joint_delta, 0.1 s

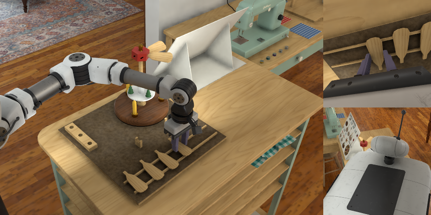R joints -53 90 88 89 90 92 19, 797 87 42, 0 0 -100, -81 -59 0, 34. Torso joints 650. Base. Camera 594 -786 947, 12 76 -64, 99 -14 2

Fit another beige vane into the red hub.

R469523475536490504520466 B500500500
